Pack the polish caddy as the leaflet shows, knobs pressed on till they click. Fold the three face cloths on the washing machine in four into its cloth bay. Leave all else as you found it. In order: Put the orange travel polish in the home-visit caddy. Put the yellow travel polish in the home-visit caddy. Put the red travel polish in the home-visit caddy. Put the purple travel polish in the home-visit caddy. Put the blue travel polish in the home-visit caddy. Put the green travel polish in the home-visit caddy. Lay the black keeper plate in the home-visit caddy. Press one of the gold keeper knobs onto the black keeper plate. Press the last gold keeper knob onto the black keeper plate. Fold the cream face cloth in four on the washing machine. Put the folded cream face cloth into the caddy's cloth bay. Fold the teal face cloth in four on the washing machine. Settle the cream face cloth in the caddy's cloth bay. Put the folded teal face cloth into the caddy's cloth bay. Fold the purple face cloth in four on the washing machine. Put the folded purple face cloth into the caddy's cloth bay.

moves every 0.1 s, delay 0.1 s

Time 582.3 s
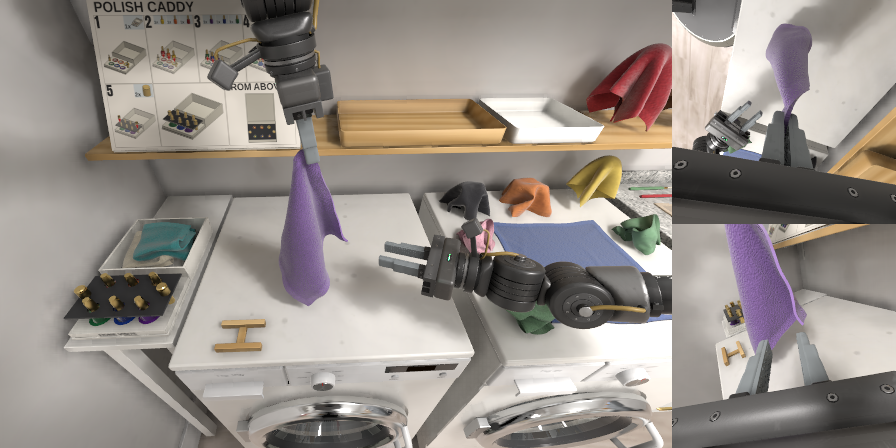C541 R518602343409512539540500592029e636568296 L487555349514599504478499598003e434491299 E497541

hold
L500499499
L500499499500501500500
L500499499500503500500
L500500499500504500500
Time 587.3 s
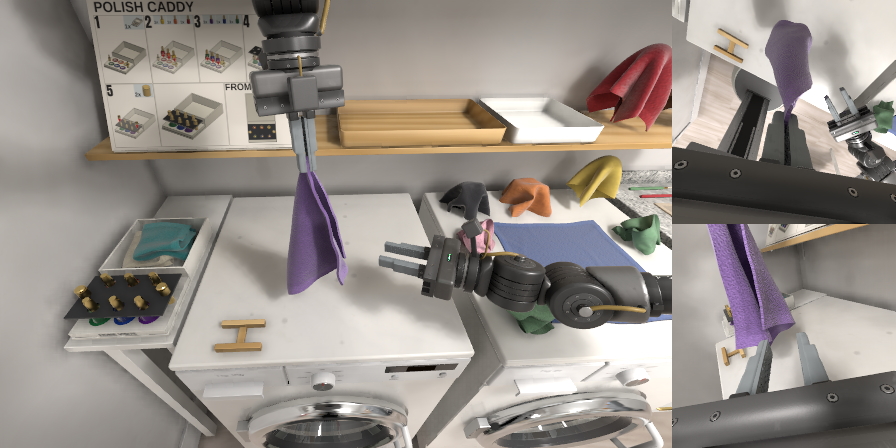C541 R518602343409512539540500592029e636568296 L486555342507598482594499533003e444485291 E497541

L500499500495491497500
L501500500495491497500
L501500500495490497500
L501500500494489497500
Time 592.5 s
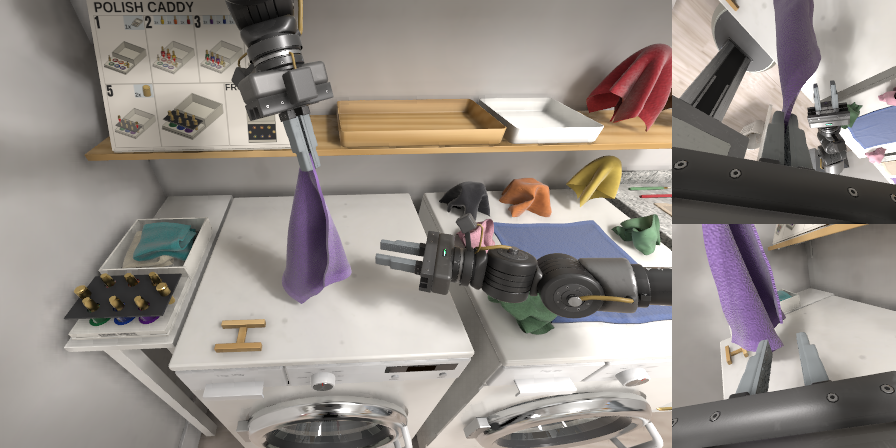C541 R516602344406512532533500595029e635567298 L487555342526592470576500565003e434491299 E497541

R489501510500488500500e487493517
R489500511500488500500
R489501510500488500500
R490500509500488500500
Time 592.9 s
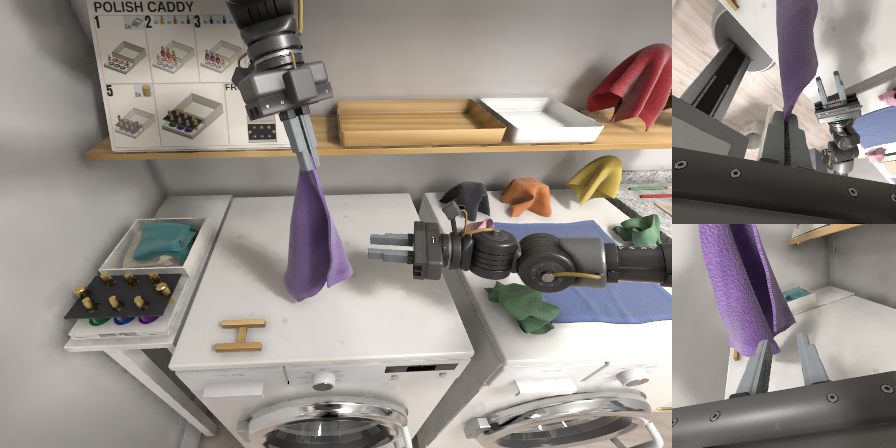C541 R512602348402512517517500599029e629565304 L487555342526592470576500565003e434491299 E497541

R491501508500490500500
R493501506500492500500
R495501504500494500500
R497500503500496500500
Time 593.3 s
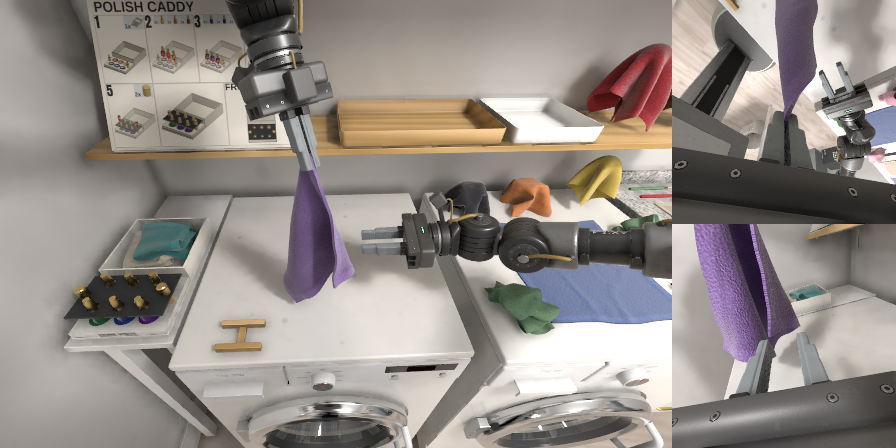C541 R509602351401512504504500600029e623565310 L487555342526592470576500565003e434491299 E497541

hold
hold
hold
hold
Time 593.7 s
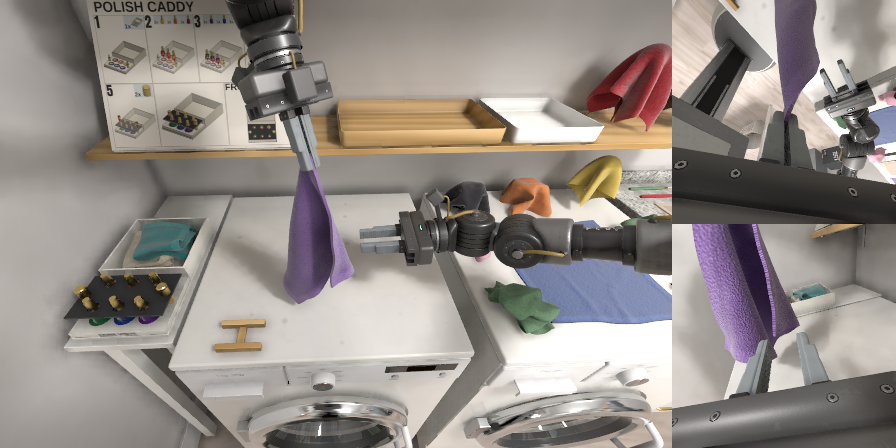C541 R508602352401512501501500600029e622565311 L487555342526592470576500565003e434491299 E497541

R499500500
hold
hold
hold
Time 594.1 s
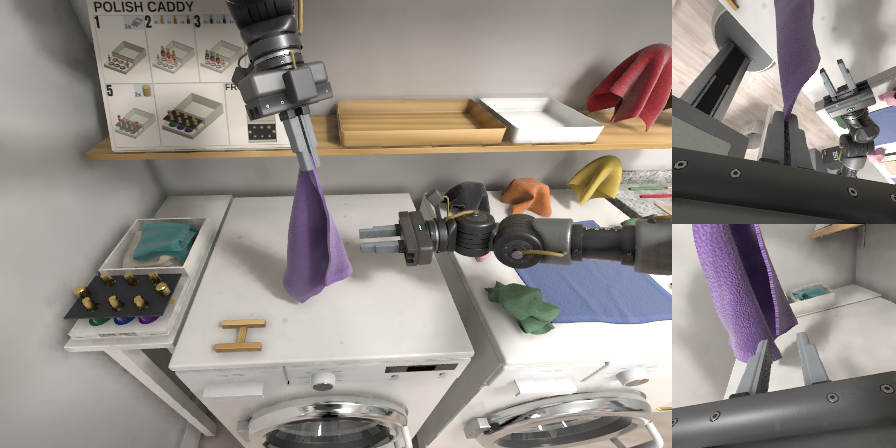C541 R508602352401512501501500600029e622565311 L487555342526592470576500565003e434491299 E497541

hold
hold
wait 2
R498500500
R495500500
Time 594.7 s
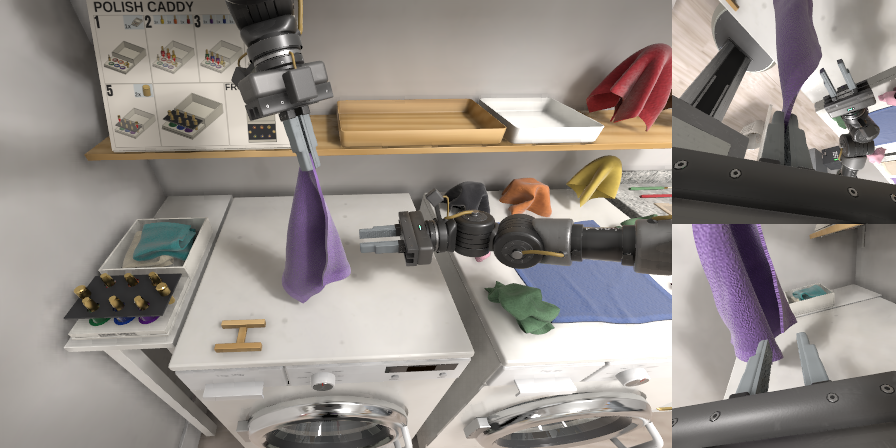C541 R508603352401512501501500600029e622565311 L487555342526592470576500565003e434491299 E497541

R491500500
R487501499
R484501499
R482501500
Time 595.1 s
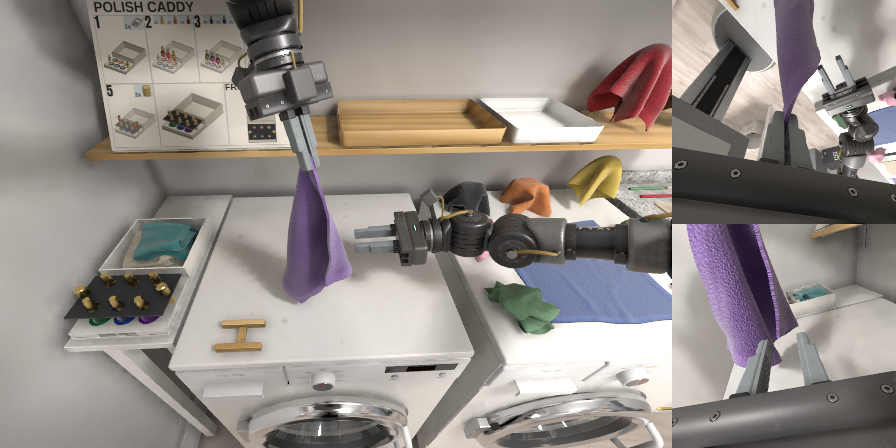C541 R505603352401512501501500600029e620566313 L487555342526592470576500565003e434491299 E497541

R480501500
R481501500
R482501500
R485501500
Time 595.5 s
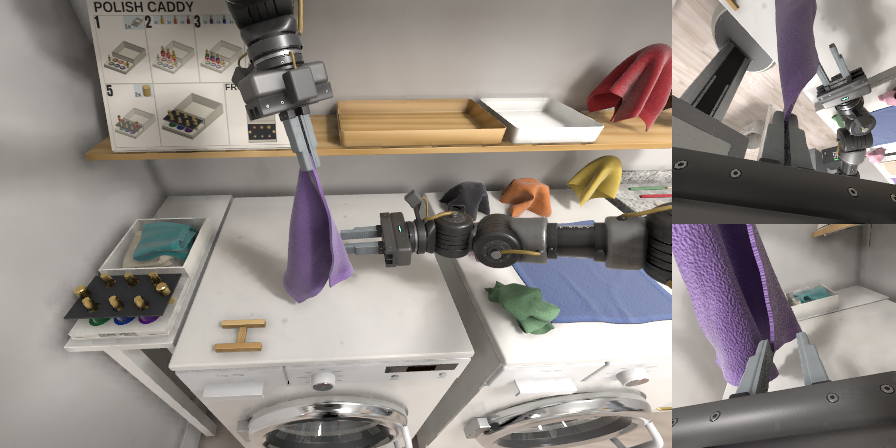C541 R497603352401512501501500600029e615568316 L487555342526592470576500565003e434491299 E497541

R489501500
R493500500
Re496496503
hold
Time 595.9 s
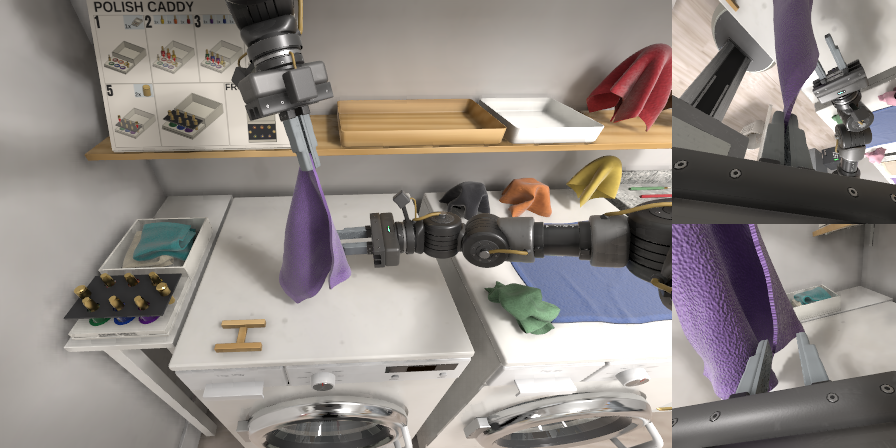C541 R493604352401512501501500600029e611568318 L487555342526592470576500565003e434491299 E497541

R500500500
hold
hold
hold
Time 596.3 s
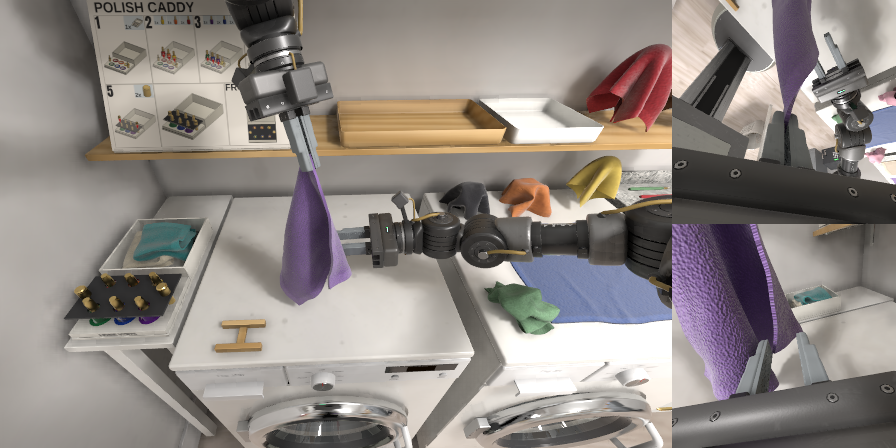C541 R492604352401512501501500600029e611568319 L487555342526592470576500565003e434491299 E497541

hold
hold
hold
hold
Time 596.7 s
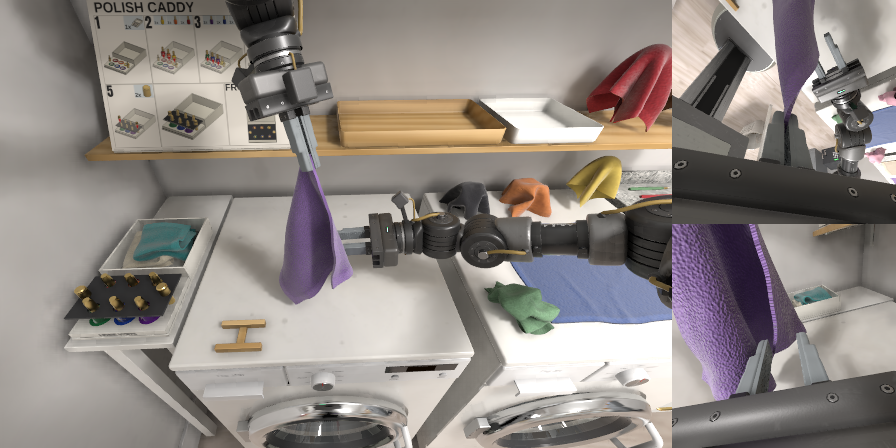C541 R492604352401512501501500600029e611568319 L487555342526592470576500565003e434491299 E497541

hold
hold
hold
hold
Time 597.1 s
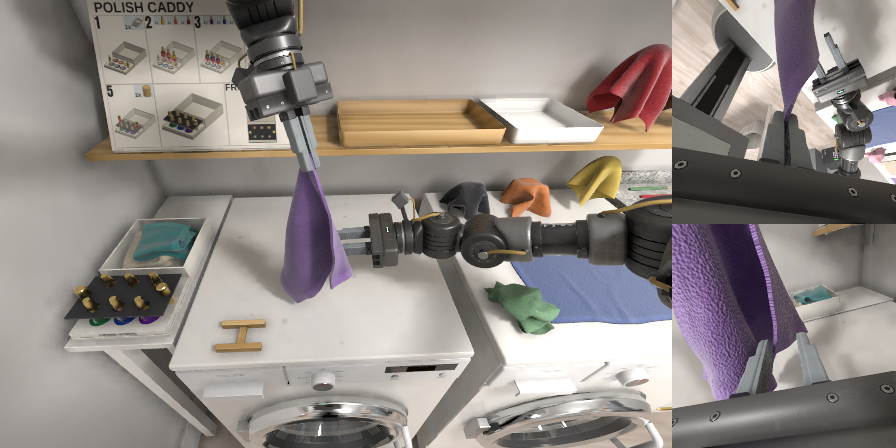C541 R492604352401512501501500600029e611568318 L487555342526592470576500565003e434491299 E497541

hold
hold
hold
hold
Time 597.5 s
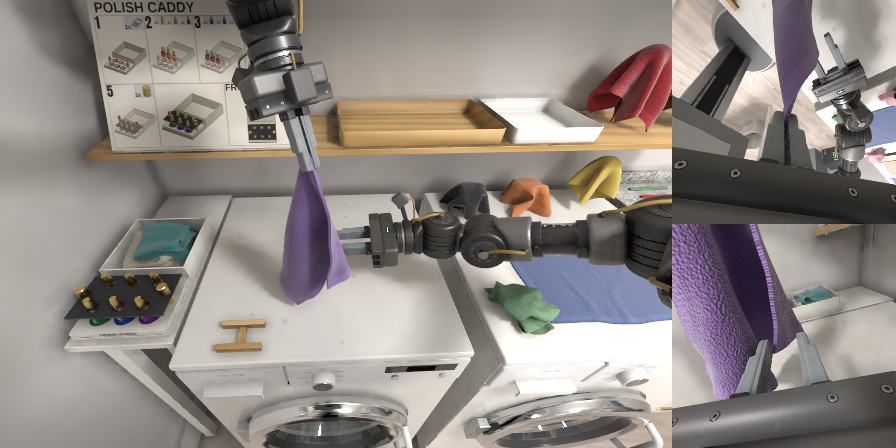C541 R492604352401512501501500600029e611568318 L487555342526592470576500565003e434491299 E497541

hold
hold
hold
hold
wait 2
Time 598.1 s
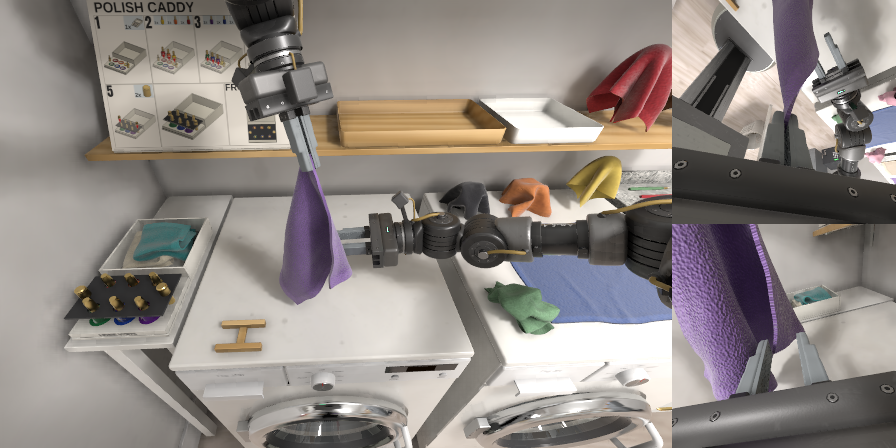C541 R492604352401512501501500600029e611568318 L487555342526592470576500565003e434491299 E497541

hold
hold
R500500497
R499500494
R498501494
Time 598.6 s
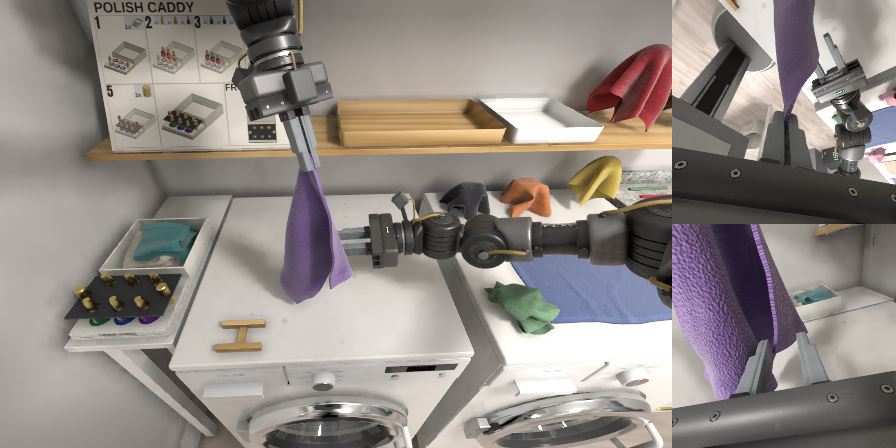C541 R492604351401512501501500600029e611568318 L487555342526592470576500565003e434491299 E497541

R497501495
R496501497
R495501498
R494501499
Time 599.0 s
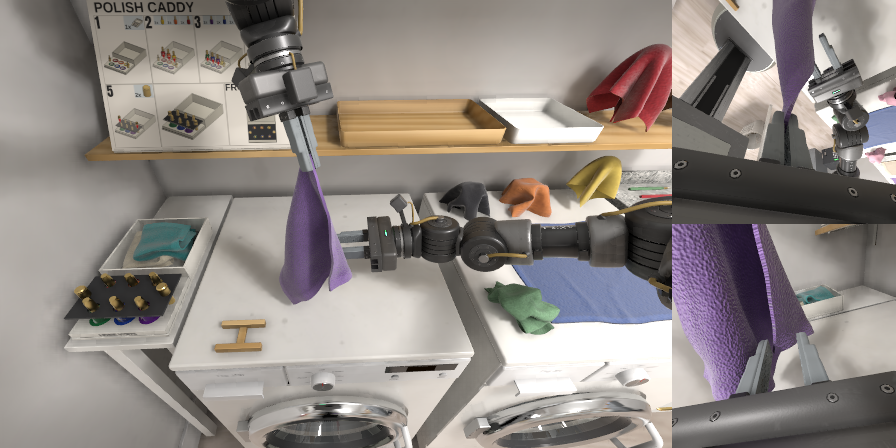C541 R491604349401512501501500600029e611568318 L487555342526592470576500565003e434491299 E497541

R493501500
R492501500
R491501499
R494501499
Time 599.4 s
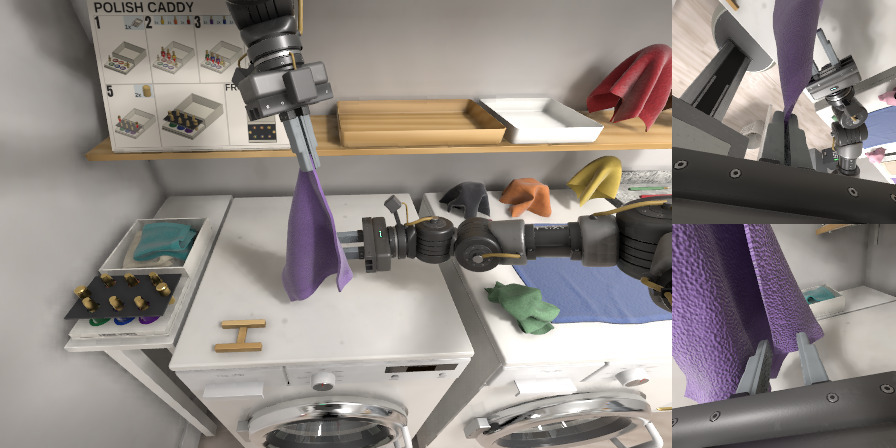C541 R488605349401512501501500600029e609569319 L487555342526592470576500565003e434491299 E497541

hold
R500500500
hold
hold
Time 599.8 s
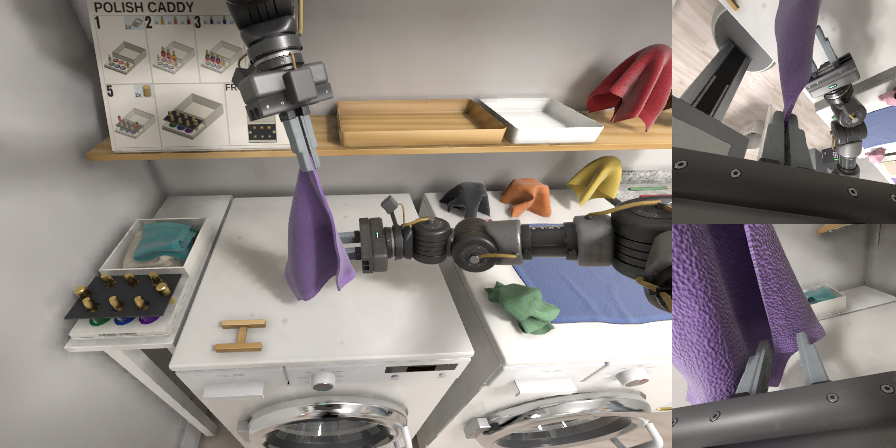C541 R487605349401512501501500600029e608569320 L487555342526592470576500565003e434491299 E497541

hold
hold
hold
hold
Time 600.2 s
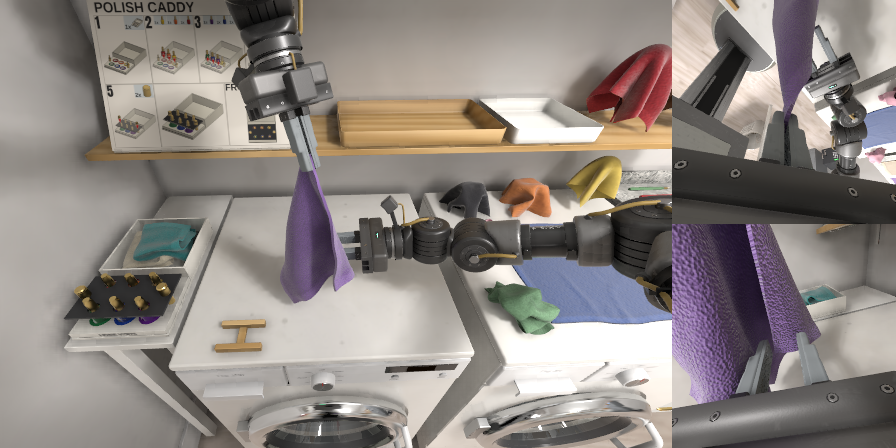C541 R487605349401512501501500600029e608569320 L487555342526592470576500565003e434491299 E497541

hold
hold
R501500500500500500503
R504500500500501500506
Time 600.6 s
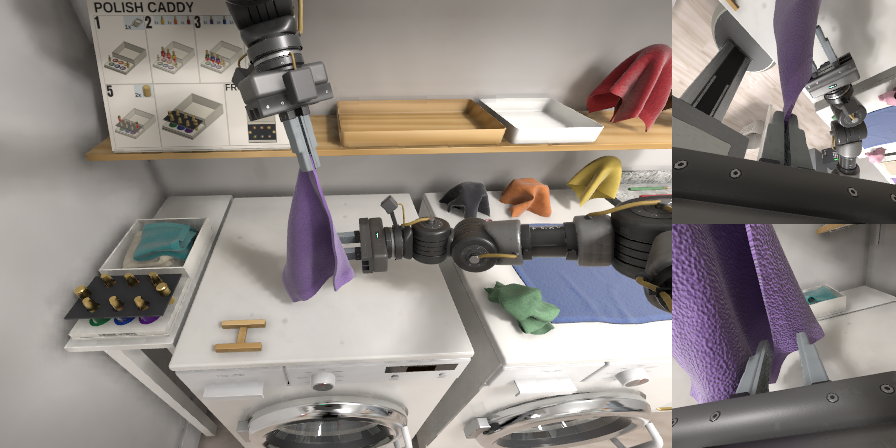C541 R487605349401512501501500600029e608569320 L487555342526592470576500565003e434491299 E497541

R507499500500503500500
R510499500500505500509
R512498500500506500500
R513498499500507500504
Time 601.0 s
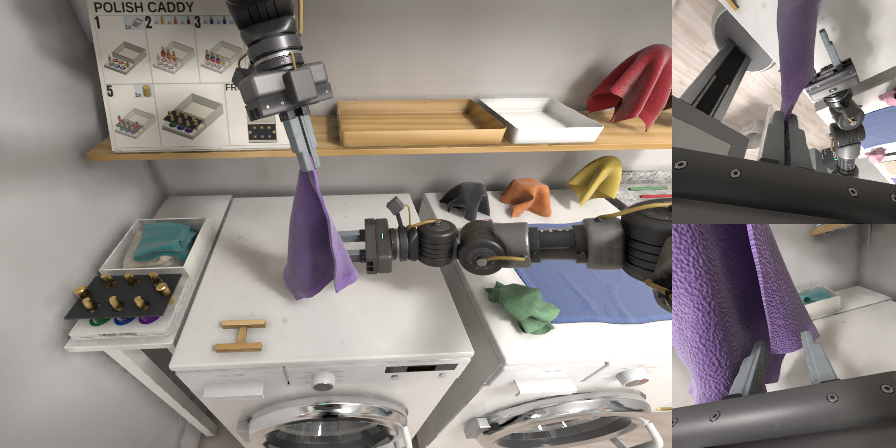C541 R490605349401512506506500600039e610569319 L487555342526592470576500565003e434491299 E497541

R513498500500506500500
R511499500500505500500
R508499500500504500500
R506499500500503500500
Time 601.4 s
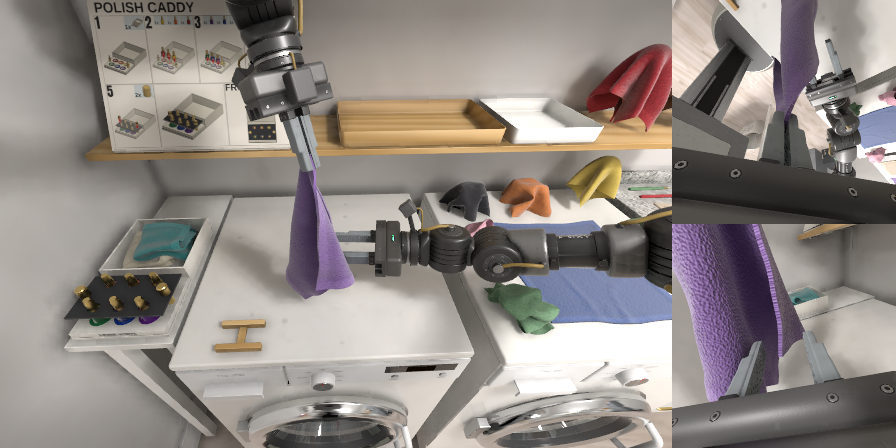C541 R495604349402512514514500599043e616569315 L487555342526592470576500565003e434491299 E497541

hold
hold
hold
hold
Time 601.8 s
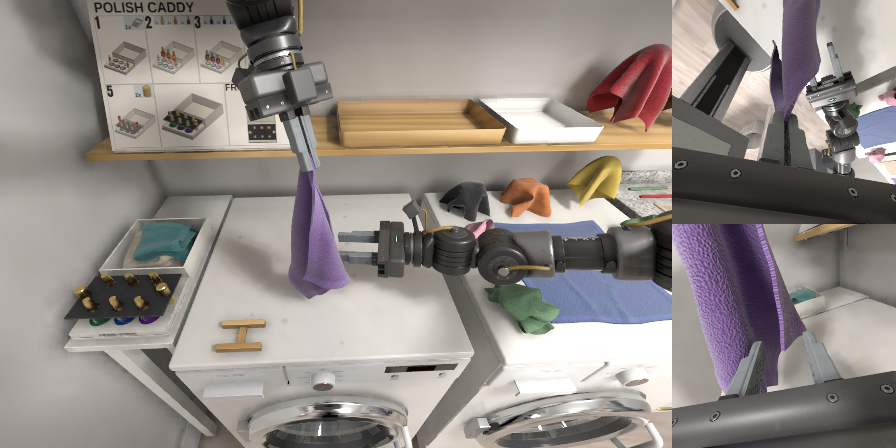C541 R496604349402512515516500599043e617569314 L487555342526592470576500565003e434491299 E497541

hold
hold
hold
hold
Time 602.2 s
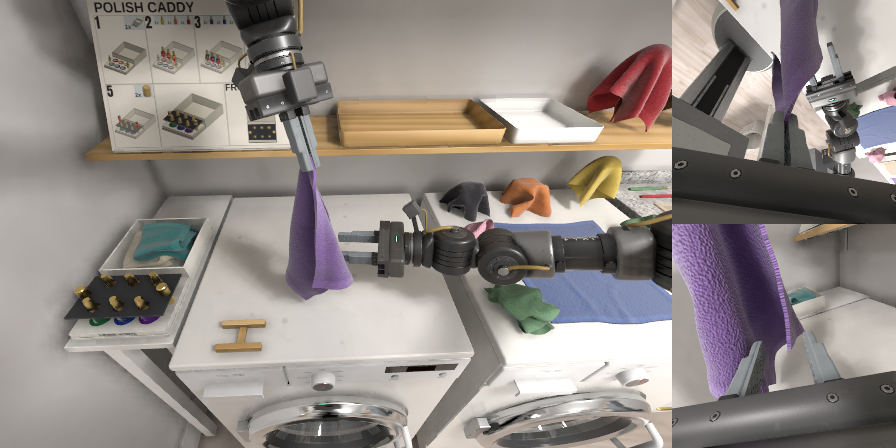C541 R496604349402512515516500599043e617569314 L487555342526592470576500565003e434491299 E497541

hold
hold
hold
hold
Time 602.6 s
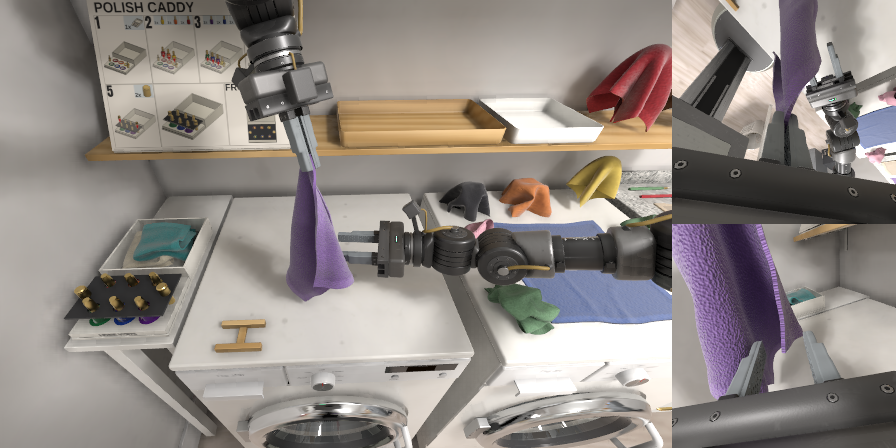C541 R496604349402512515516500599043e617569314 L487555342526592470576500565003e434491299 E497541

hold
hold
hold
hold
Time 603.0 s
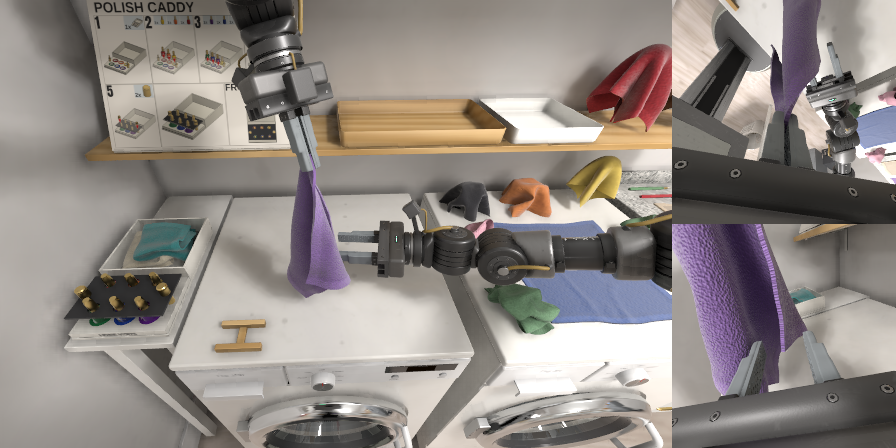C541 R496604349402512515516500599043e617569314 L487555342526592470576500565003e434491299 E497541

hold
hold
hold
hold
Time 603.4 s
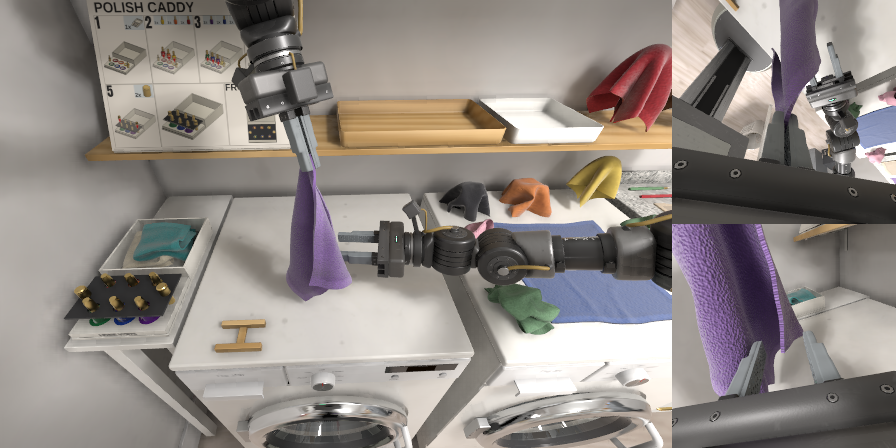C541 R496604349402512515516500599043e617569314 L487555342526592470576500565003e434491299 E497541

hold
hold
hold
hold
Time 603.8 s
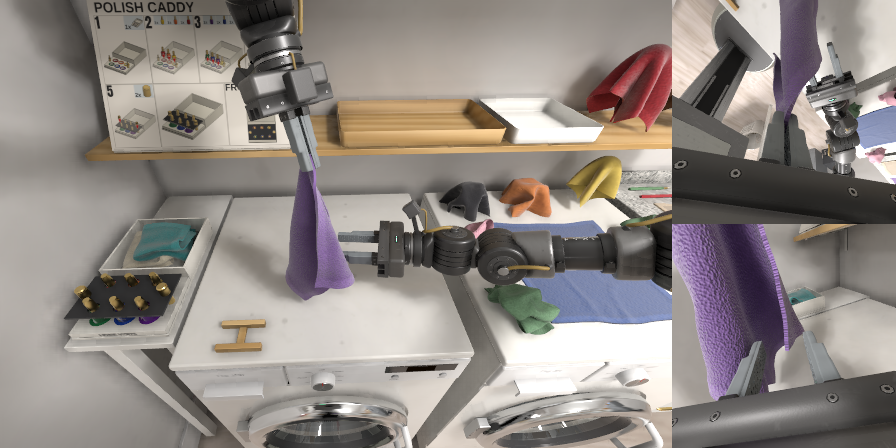C541 R496604349402512515516500599043e617569314 L487555342526592470576500565003e434491299 E497541

hold
hold
hold
hold
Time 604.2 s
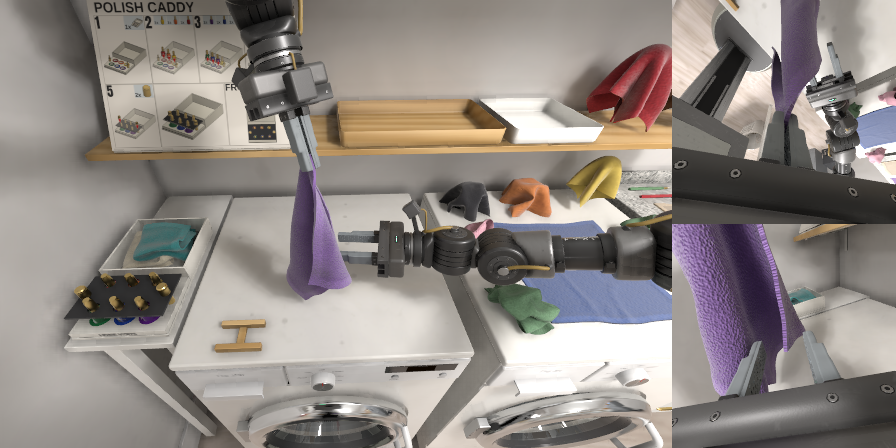C541 R496604349402512515516500599043e617569314 L487555342526592470576500565003e434491299 E497541

hold
hold
hold
hold
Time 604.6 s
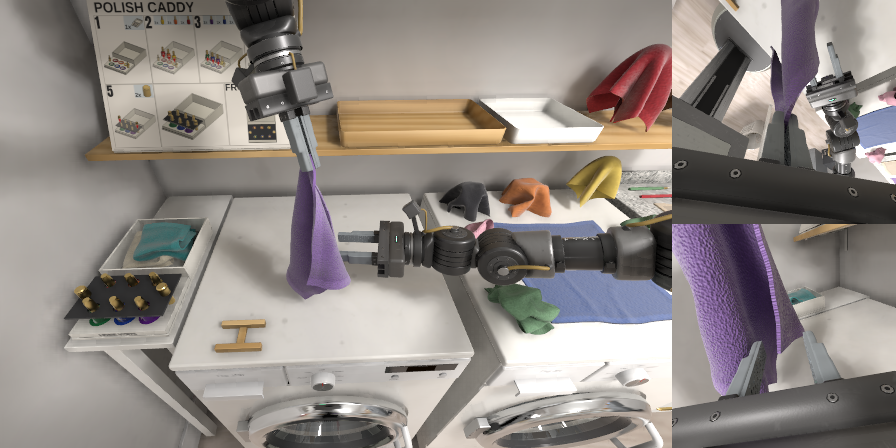C541 R496604349402512515516500599043e617569314 L487555342526592470576500565003e434491299 E497541

hold
hold
hold
hold
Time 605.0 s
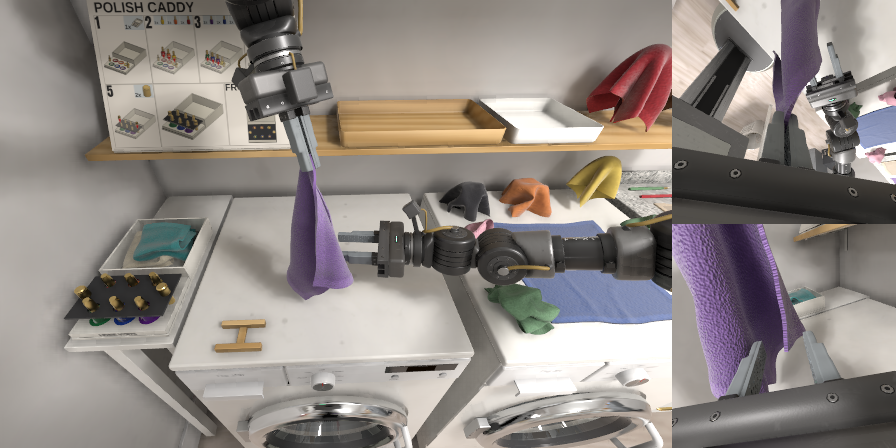C541 R496604349402512515516500599043e617569314 L487555342526592470576500565003e434491299 E497541

hold
hold
hold
hold
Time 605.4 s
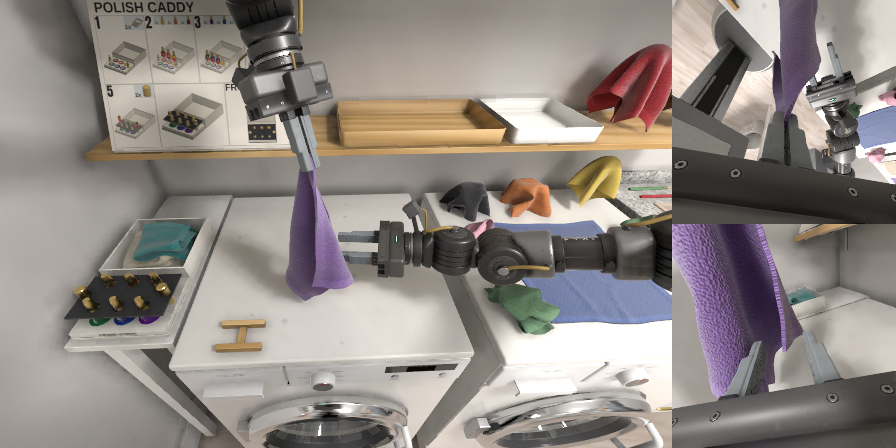C541 R496604349402512515516500599043e617569314 L487555342526592470576500565003e434491299 E497541

hold
R498500500
R497500501
R494500502
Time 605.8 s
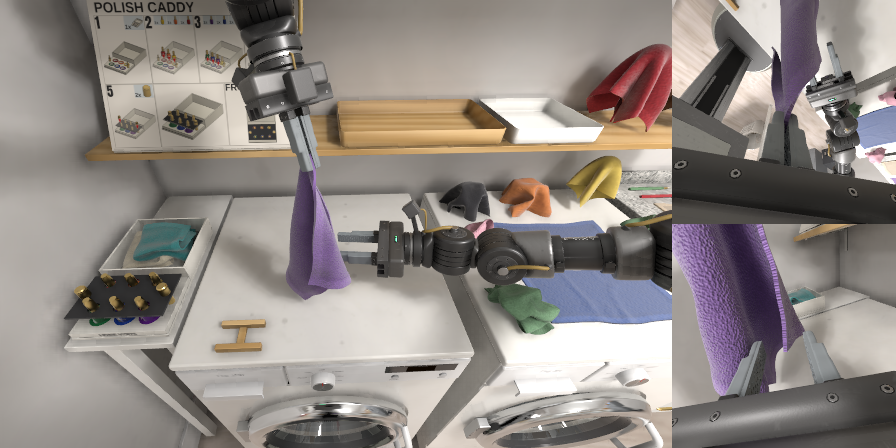C541 R496604349402512515516500599043e617569314 L487555342526592470576500565003e434491299 E497541

R492500502
R491500502
R491500502
R493500502
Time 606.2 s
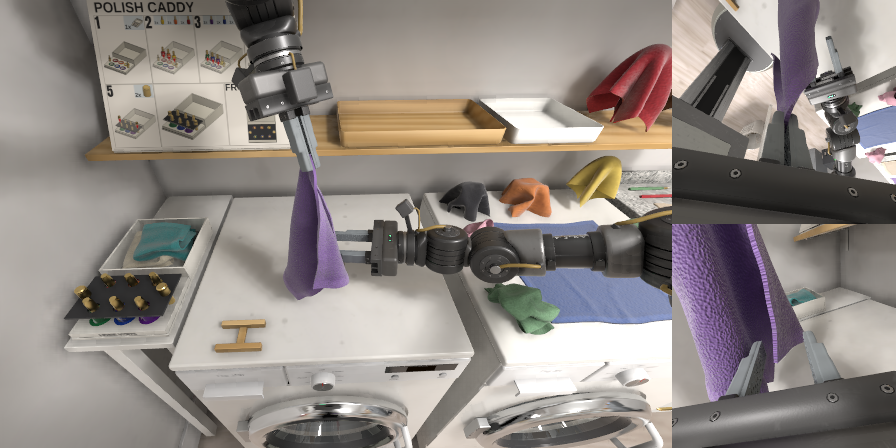C541 R493604350402512515515500599043e615570316 L487555342526592470576500565003e434491299 E497541

R495500501
hold
hold
hold
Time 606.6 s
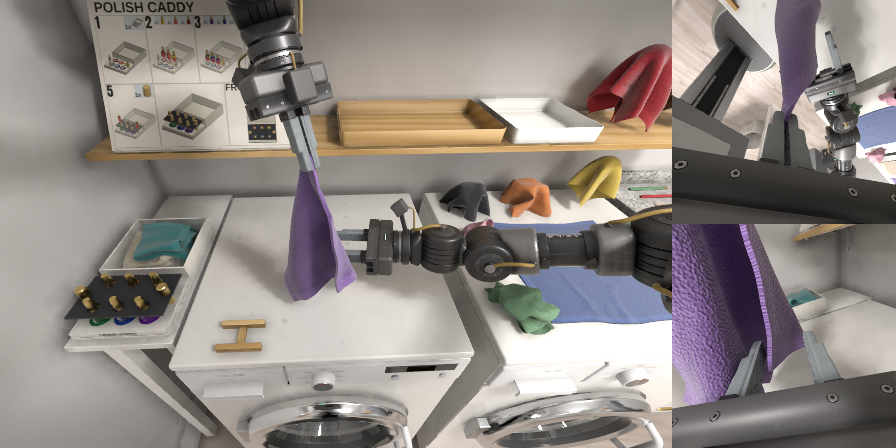C541 R491604351402512515516500599043e613570317 L487555342526592470576500565003e434491299 E497541

hold
hold
hold
hold
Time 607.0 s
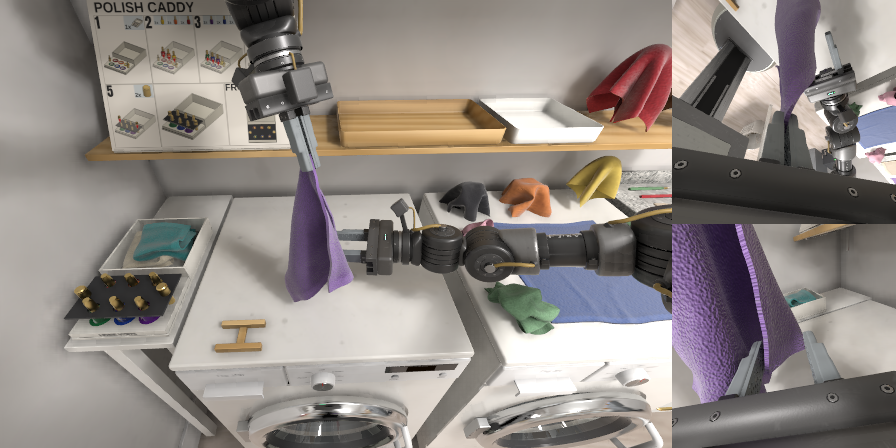C541 R491604351402512515516500599043e613570317 L487555342526592470576500565003e434491299 E497541

hold
hold
hold
hold
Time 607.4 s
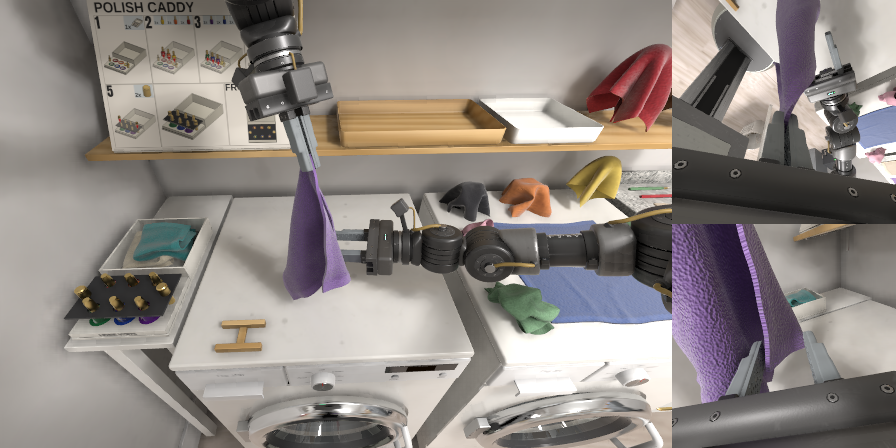C541 R491604351402512515516500599043e613570317 L487555342526592470576500565003e434491299 E497541

hold
hold
hold
hold
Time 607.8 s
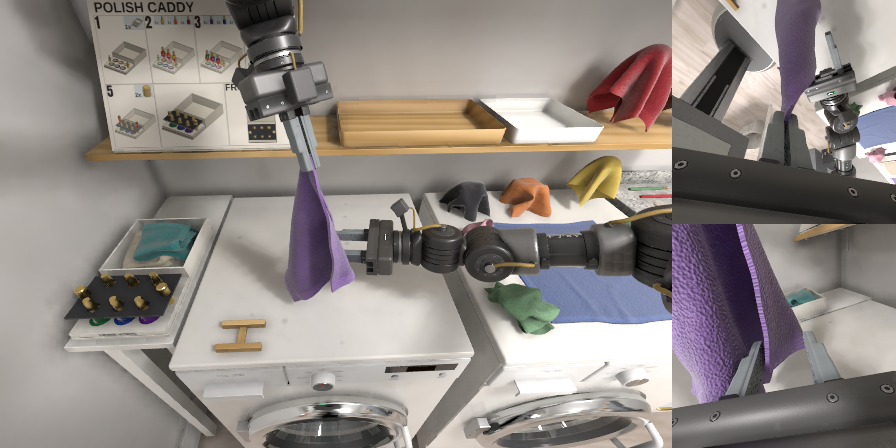C541 R491604351402512515516500599043e613570317 L487555342526592470576500565003e434491299 E497541

hold
hold
hold
hold
